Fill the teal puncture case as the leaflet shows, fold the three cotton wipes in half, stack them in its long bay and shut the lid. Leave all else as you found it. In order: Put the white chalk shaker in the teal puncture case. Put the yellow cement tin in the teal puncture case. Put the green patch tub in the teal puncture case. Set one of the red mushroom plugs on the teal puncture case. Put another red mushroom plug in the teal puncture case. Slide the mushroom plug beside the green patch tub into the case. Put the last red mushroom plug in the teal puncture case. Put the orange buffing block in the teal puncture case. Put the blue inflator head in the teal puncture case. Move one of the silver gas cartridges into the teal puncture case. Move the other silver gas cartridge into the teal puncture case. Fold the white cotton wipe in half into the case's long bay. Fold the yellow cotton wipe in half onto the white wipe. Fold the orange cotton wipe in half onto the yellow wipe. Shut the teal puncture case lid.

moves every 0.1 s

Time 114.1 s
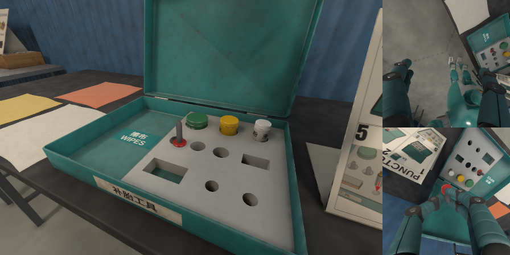C532 R548474314498598517402501480001t500490646i512508647m488507647e621437289 L404439273500600500585500553126t500575645i512426647m488426647e405415208 E469532

R463506491498495500500
R465507491498496501500e474494522
R468511493498495501500e476494519
R472515495498495500500
R476522497497496500500
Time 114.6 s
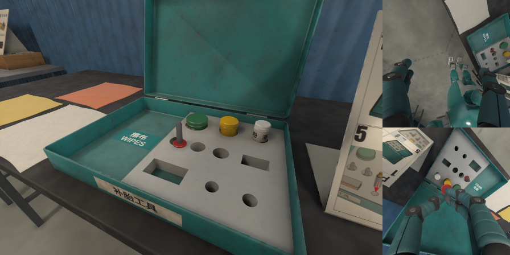C532 R530481310496599513404500471001t500490646i512508647m488507647e607435301 L403439273500600500585500553126t500575645i512426647m488426647e405415207 E469532

R480525499496497500500
R484529501496497500500
R487533502496498501500
R489536503496498501500
R490537503496497500500
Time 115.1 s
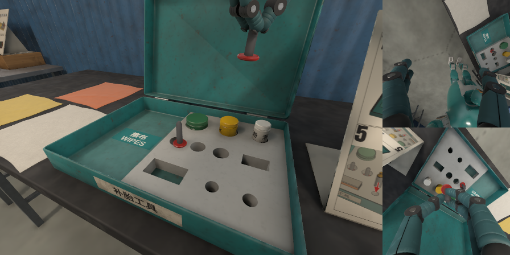C532 R522499310496600505406498467001t500490646i512508647m488507647e600440308 L404439273500600500585500553126t500575645i512426647m488426647e405415207 E469532

R490537503496497500500e491511509
R491537503496497501500
R493537503497498501500
R495537502498499500500
R497538501
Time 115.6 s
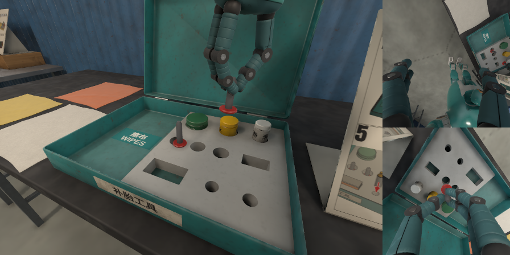C532 R518520311496600499407496463001t500490646i512508647m488507647e595448313 L404439273500600500585500553126t500575645i512426647m488426647e405415207 E469532

R498539501
R499539501
R499537501
R500528500e496511503
R500519500e497506502
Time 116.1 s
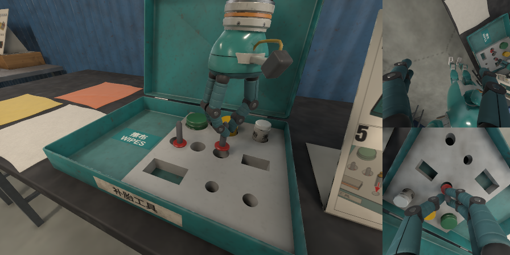C532 R518538311496600499407496464001t500490646i512508647m488507647e592457316 L404439273500600500585500553126t500575645i512426647m488426647e405415207 E469532

R500509500
hold
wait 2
R500500500
R499502500
R499504500
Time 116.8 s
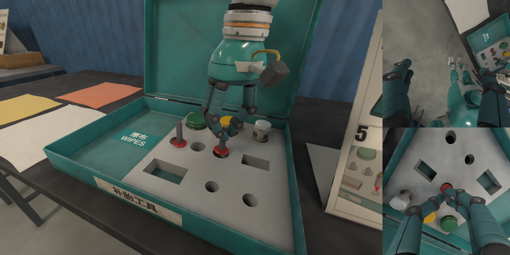C532 R518540311496600499407496463001t500490646i512508647m488507647e591458316 L404439273500600500585500553126t500575645i512426647m488426647e405415207 E469532

R500505500
R500504500
R500504500
R500504500
R500504500
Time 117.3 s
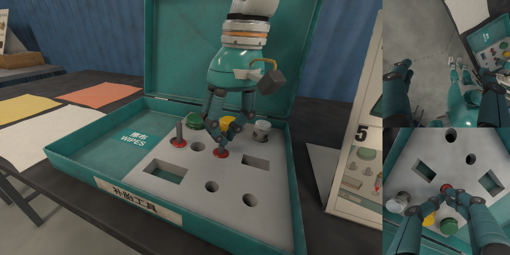C532 R518542311496600499407496463001t500490646i512508647m488507647e591460316 L404439273500600500585500553126t500575645i512426647m488426647e405415207 E469532

R500504500
R500504500
R500504500
R500504500
R500504500
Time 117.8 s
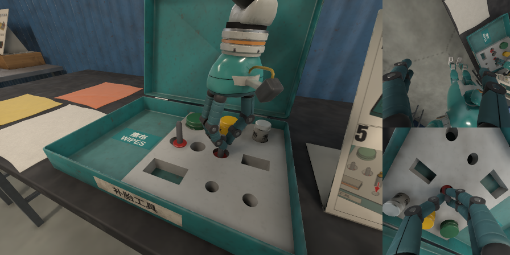C532 R518545311496600499407496463001t500490646i512508647m488507647e591461317 L404439273500600500585500553126t500575645i512426647m488426647e405415207 E469532

R500504500
R500504500
R500504500
R500504500
R500504500
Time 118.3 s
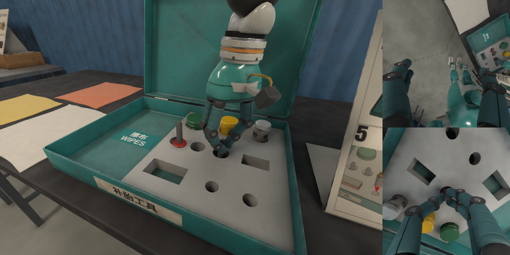C532 R518547311496600499407496463001t500490646i512508647m488507647e590462317 L404439273500600500585500553126t500575645i512426647m488426647e405415207 E469532

R500503500
hold
hold
Rt500501499i500498499m500499499
Rt500495500i500506500m500506500
Rt500487500i500514500m500515500
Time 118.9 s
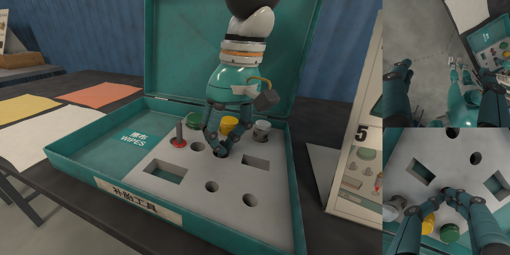C532 R518547311496600499407496463003t500489646i512509647m488508647e590463317 L403439273500600500585500553126t500575645i512426647m488426647e405415207 E469532

Rt500485500i500516499m500517500
Ri500515499m500516500
Rm500509500
Ri500503500m500503500
hold
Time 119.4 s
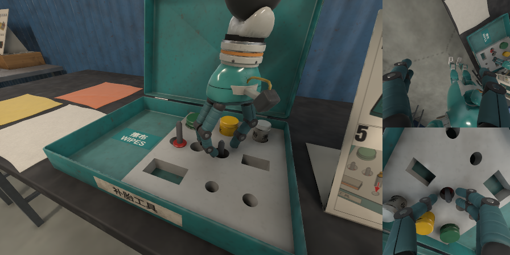C532 R518548311496600499407496463035t500474646i512525646m488526647e590463317 L404439273500600500585500553126t500575645i512426647m488426647e405415207 E469532

Rm500499500
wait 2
R500494500t500502500i500499500m500499500
R500488500t500504499i500498500m500497500
R500481500t500502500i500499500m500499500
R501478500t500499500
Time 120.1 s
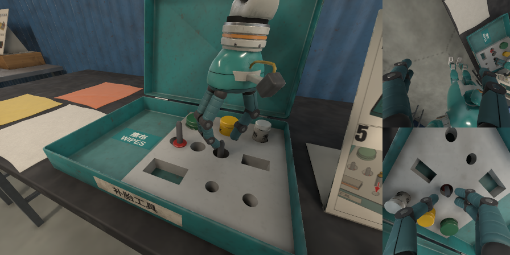C532 R518541311496600499407496463031t500476645i512524646m488524647e591460316 L404439273500600500585500553126t500575645i512426647m488426647e405415207 E469532

R500477500t500499500
R498477501t500499500
R494481502
R490485503
R486490505
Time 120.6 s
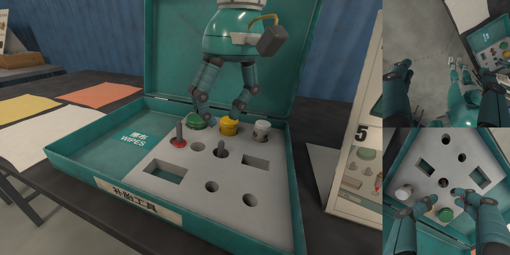C532 R515531313496600499407496463032t500475645i512524646m488524647e591455316 L404439273500600500585500553126t500575645i512426647m488426647e405415207 E469532

R482493507500500499500e481496506
R479496507500499498500
R477498508
R476499508500500499500
R477499508500500499500
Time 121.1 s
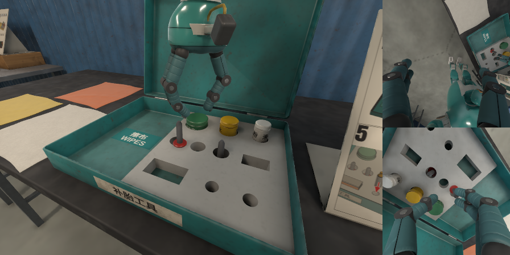C532 R503529317498600499407498463032t500475645i512524646m488524647e579455319 L404439273500600500585500553126t500575645i512426647m488426647e405415207 E469532

R480502507501500498500
R483505506
R490508504
R497509501
hold
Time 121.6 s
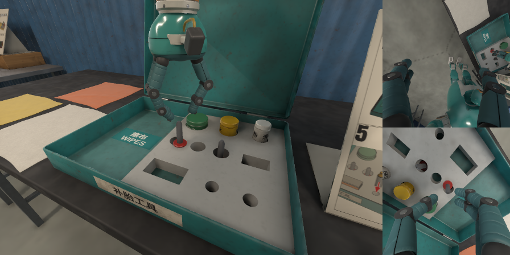C532 R497533319500600500407500463032t500475645i512524646m488524647e570458321 L404439273500600500585500553126t500575645i512426647m488426647e405415207 E469532

R501502500
hold
hold
R500503500t500503500i500497500m500497500
R500506500i500498500m500498500
R500509500i500498500m500497500
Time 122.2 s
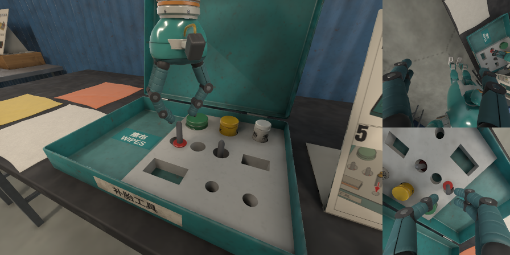C532 R497534319500600500407500463029t500477645i512522646m488522647e570459321 L404439273500600500585500553126t500575645i512426647m488426647e405415207 E469532

R499511500t500502500i500499500
R499512500t500503499i500498499m500497499
R500512500t500500501i500499500m500499500
R500510500t500499500
R500506500i500500501m500501501
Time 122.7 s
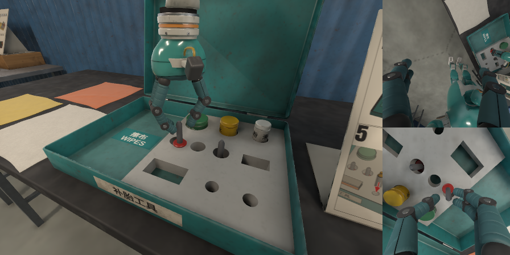C532 R497540319500600500407500463025t500479646i512521646m488520646e569462321 L404439273500600500585500553126t500575645i512426647m488426647e405415207 E469532

Rm500501500
R500501500
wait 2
Rt500504500i500496500m500496500
Ri500495500
Rt500504500i500495500m500495500
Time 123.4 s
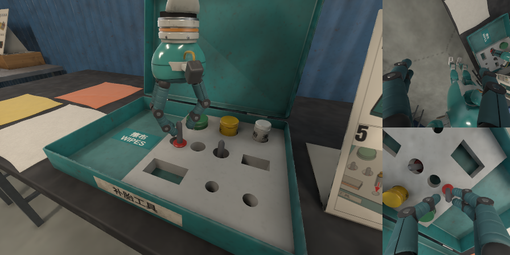C532 R497541319500600500407500463020t500481645i512518647m488518646e569463321 L404439273500600500585500553126t500575645i512426647m488426647e405415207 E469532

Rt500504500i500495500m500495500
Rt500504500i500495500m500495500
Rt500504500i500495500m500495500
Rt500504500i500494500m500495500
Rt500504500i500494500m500495500
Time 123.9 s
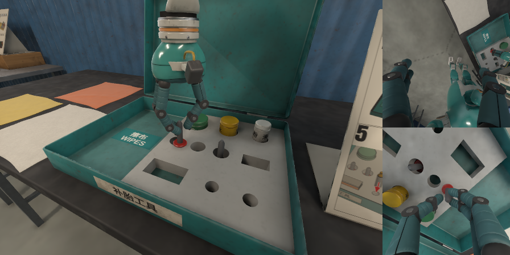C532 R497541319500600500407500463008t500487645i512511647m488511647e569463321 L404439273500600500585500553126t500575645i512426647m488426647e405415207 E469532

Rt500504500i500494500m500495500
Rt500504500i500494499m500495500
Rt500499500i500499499m500495500
Rt500502499i500497499m500498499
R500500500t500504498
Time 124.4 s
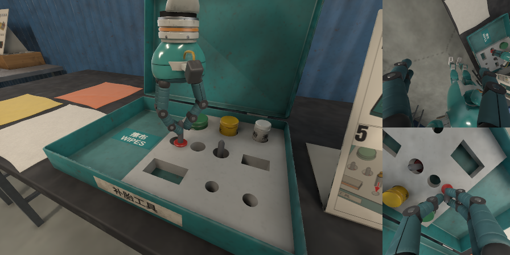C532 R497541319500600500407500463003t500487646i512507647m488508647e569463321 L404439273500600500585500553126t500575645i512426647m488426647e405415207 E469532

Ri500497499
hold
Ri500497499m500497499
hold
hold
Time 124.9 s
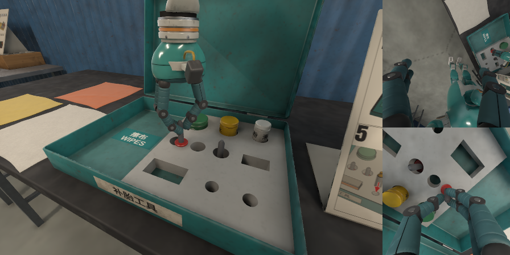C532 R497541319500600500407500463002t500489645i512507647m488508647e569463321 L404439273500600500585500553126t500575645i512426647m488426647e405415207 E469532

R500497500
R499494501
R497495502
R496498504
R495500505
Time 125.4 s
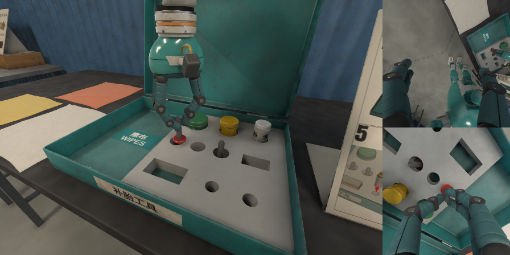C532 R496539320500600500407500463002t500489645i512507647m488508647e569462321 L404439273500600500585500553126t500575645i512426647m488426647e405415207 E469532

R495501505
R497501503
R499500501
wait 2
R500501500
R499503501
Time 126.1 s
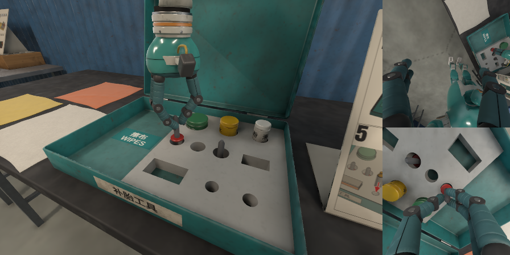C532 R495540321500600500407500463002t500489645i512507647m488508647e567463321 L404439273500600500585500553126t500575645i512426647m488426647e405415207 E469532

R499504501
R500504500
R500504500
R500504500
R500504500
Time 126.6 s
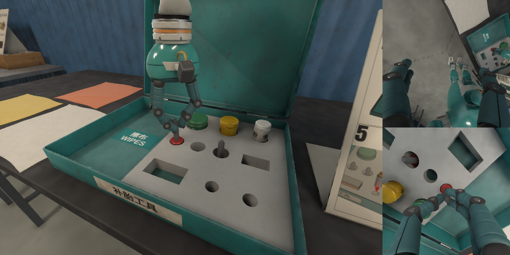C532 R494542321500600500407500463002t500489645i512507647m488508647e567464322 L404439273500600500585500553126t500575645i512426647m488426647e405415207 E469532

R500505500
R500505500
R500504500e498498500
R500504500
R500504500
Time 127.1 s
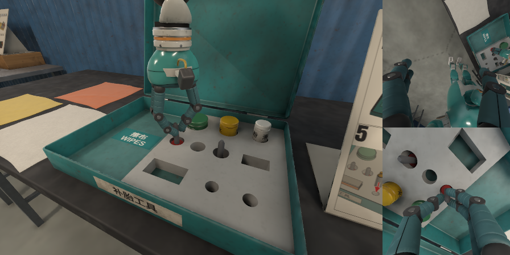C532 R494544321500600500407500463002t500489645i512507647m488508647e566464322 L404439273500600500585500553126t500575645i512426647m488426647e405415207 E469532

R500504500
R500504500
R500504500
R500504500
R500504500
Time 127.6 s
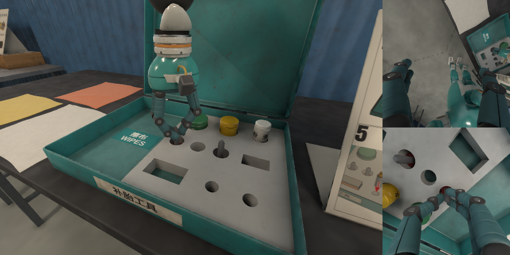C532 R494546321500600500407500463002t500489645i512507647m488508647e566465322 L404439273500600500585500553126t500575645i512426647m488426647e405415207 E469532

R500504500
R500503500
hold
hold
Rt500503499m500498499
Rt500499500i500502499m500503500
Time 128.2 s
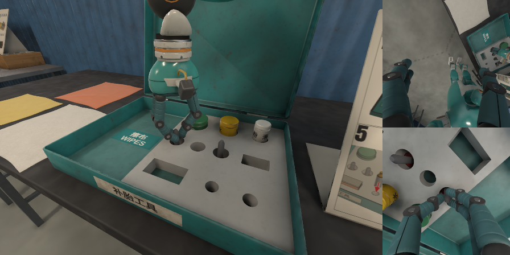C532 R494548321500600500407500463002t500489645i512507647m488508647e566466322 L404439273500600500585500553126t500575645i512426647m488426647e405415207 E469532

Rt500491500i500511500m500511500
Rt500486500i500517500m500516500
Rt500487500i500516500m500515500
Ri500510500m500509500
hold
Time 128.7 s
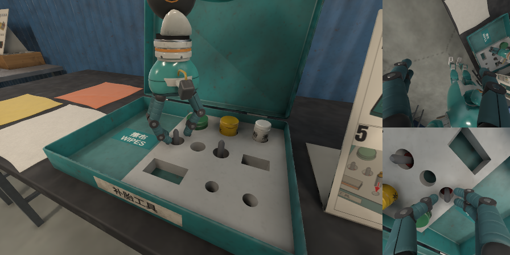C532 R494548321500600500407500463032t500475645i512524647m488524647e566466322 L404439273500600500585500553126t500575645i512426647m488426647e405415207 E469532

hold
hold
hold
R500492500
R500482500
R500471500
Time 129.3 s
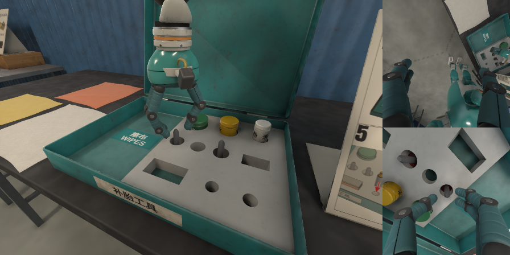C532 R494542321500600500407500463034t500474645i512525647m488525647e566464322 L404439273500600500585500553126t500575645i512426647m488426647e405415207 E469532

R501466499
R500463499
R500463500
R500463500
R500465500e501480497
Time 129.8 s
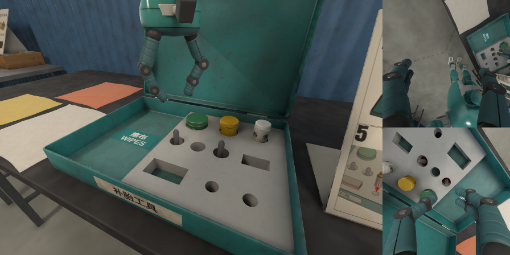C532 R494522321500600500407500463034t500474645i512525647m488525647e569455321 L403439273500600500585500553126t500575645i512426647m488426647e405415207 E469532

R500472499
R501482500
R500492500
hold
R500500500
hold
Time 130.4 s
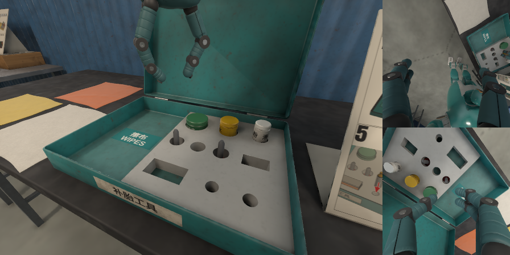C532 R494515321500600500407500463034t500474645i512525647m488525647e569450320 L404439273500600500585500553126t500575645i512426647m488426647e405415207 E469532

B500500499
B498504493
B494510480
B491517465
B488523452
